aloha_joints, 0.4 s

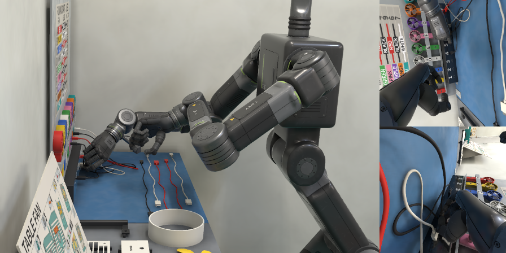R joints 33 22 -25 69 73 -47 -115, 622 -173 24, 77 4 -64, -6 100 -1, 5, tips 18 33 106, 18 60 108, 7 46 62, -10 43 56, -22 42 51. L joints 55 15 -83 112 -3 -101 22, 454 26 139, 49 59 -64, -77 64 0, 14, tips 17 -26 107, 17 -67 107, 6 -44 74, -10 -41 66, -22 -39 60. Torso joints 339. Base. Camera 546 1599 601, -15 -96 -23, -99 14 6
[0.967, 0.256, -1.441, 1.952, -0.052, -1.771, 0.383, 0.15, 0.017, -0.026, 0.107, 0.017, -0.067, 0.107, 0.006, -0.044, 0.074, -0.010, -0.041, 0.066, -0.022, -0.039, 0.060, 0.569, 0.390, -0.433, 1.199, 1.268, -0.815, -2.006, 0.05, 0.018, 0.033, 0.106, 0.018, 0.060, 0.108, 0.007, 0.046, 0.062, -0.010, 0.043, 0.056, -0.022, 0.042, 0.051, 0.339, 0.000, 0.000, 0.000]

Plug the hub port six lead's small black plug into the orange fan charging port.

[0.967, 0.256, -1.441, 1.950, -0.052, -1.769, 0.383, 0.15, 0.017, -0.025, 0.106, 0.017, -0.067, 0.107, 0.006, -0.044, 0.075, -0.010, -0.041, 0.066, -0.021, -0.039, 0.060, 0.599, 0.386, -0.456, 1.166, 1.246, -0.829, -2.023, 0.00, 0.021, 0.056, 0.092, 0.023, 0.038, 0.093, 0.007, 0.046, 0.062, -0.010, 0.044, 0.056, -0.022, 0.042, 0.051, 0.339, 0.000, 0.000, 0.000]
